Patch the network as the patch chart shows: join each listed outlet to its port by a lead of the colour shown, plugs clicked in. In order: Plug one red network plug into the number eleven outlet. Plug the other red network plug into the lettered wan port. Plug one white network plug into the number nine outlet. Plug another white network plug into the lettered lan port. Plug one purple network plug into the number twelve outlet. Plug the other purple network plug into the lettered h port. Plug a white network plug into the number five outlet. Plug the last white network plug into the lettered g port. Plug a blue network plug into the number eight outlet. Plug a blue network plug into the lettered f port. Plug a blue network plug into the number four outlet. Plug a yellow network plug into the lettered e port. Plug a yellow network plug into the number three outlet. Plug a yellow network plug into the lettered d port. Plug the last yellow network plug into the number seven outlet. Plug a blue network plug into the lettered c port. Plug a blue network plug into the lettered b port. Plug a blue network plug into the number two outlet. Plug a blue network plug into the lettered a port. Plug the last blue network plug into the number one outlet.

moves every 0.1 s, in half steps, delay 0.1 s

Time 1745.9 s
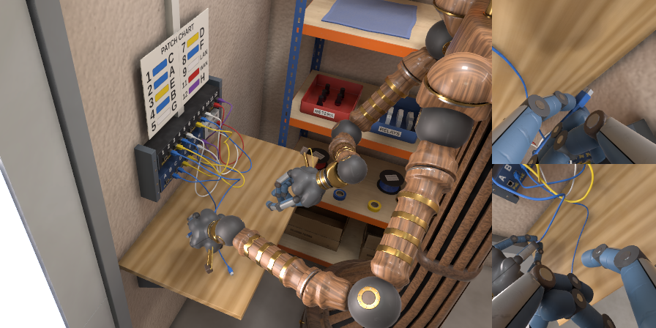C541 R534753499430568523561573471000t500518652i527500679m500476610r473500679e604746577 L473782487461572558432520429000t500467616i511500680m499508648r488500681e581708381

Rt500503498 L513474493529516515500
Rt500504497 L514472495529516515500
Rt500505494 L512472497529516515500
Rt500505493 L508474501527516516500
Rt500505493 L505476508527518516500
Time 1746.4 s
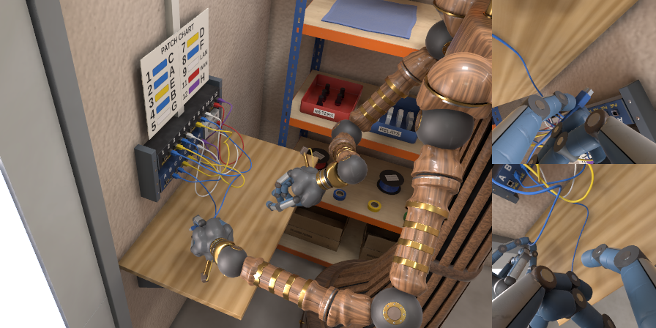C541 R534753499430568523561573471000t500517654i527500679m500476611r473500679e604746577 L477774485463544582419527448000t500467616i511500680m499508648r488500681e596723385

L499478514529518515500
L494480521529516515500
L490480523528514518500
Rt500503497 L490480525528516518500
L490480525527516516500
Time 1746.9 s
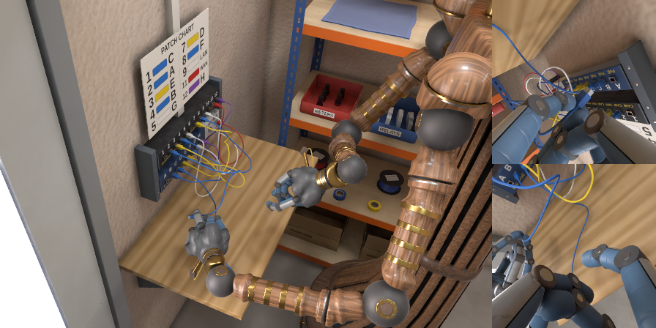C541 R534753499430568523561573471000t500518651i527500679m500476610r473500679e604746577 L476767489472515595408524469000t500467616i511501680m499508648r488500681e596738401

Rt500503498 L488480527525510514500
L485482529521506512500
Rt500503498 L481484534515502513500
Rt500503498 L477486538511496511500
L473488541507490507500
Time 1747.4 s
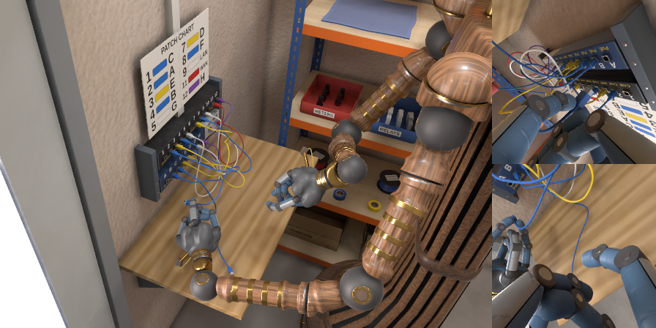C541 R534753499430567523561574471000t500517653i527500679m500475610r473500679e604746577 L471761496481491598403517483000t500467616i511501680m499508648r488500681e585742413

Rt500505494 L472488543503486506500
Rt500505493 L473490541503488506500
L477494540502490504500
L479498536500492502500
L483500532500494502500
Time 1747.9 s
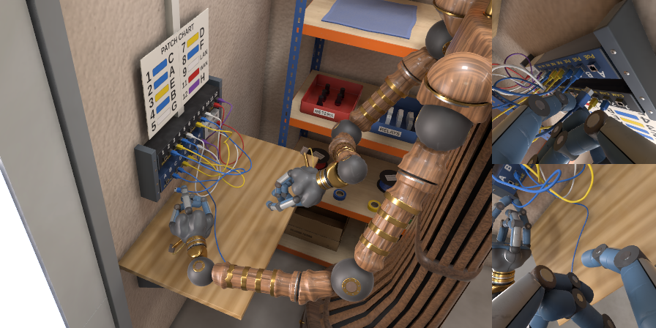C541 R534753499430567523561574471000t500518651i527500679m500476611r473500679e604746577 L463759508473485595404512475000t500467616i511501680m499508648r488500681e582745421

L488500527
Rt500504497 L492500521
L497500514
Rt500503498 L501498508
L503498506
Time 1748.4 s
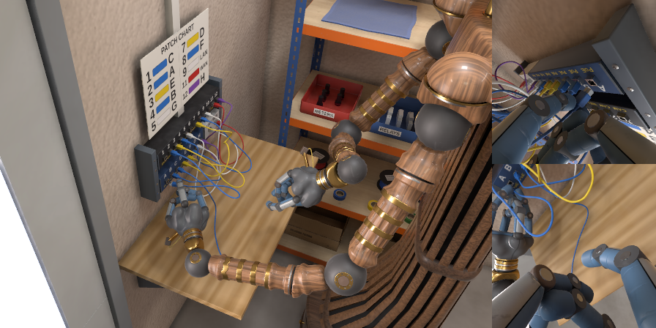C541 R534753499430567523561574471000t500518651i527500679m500476610r473500679e604746576 L459760514471485594405511472000t500467616i511501680m499508648r488500681e578745425

Rt500503498
Rt500503498
hold
Rt500505494
Rt500505493
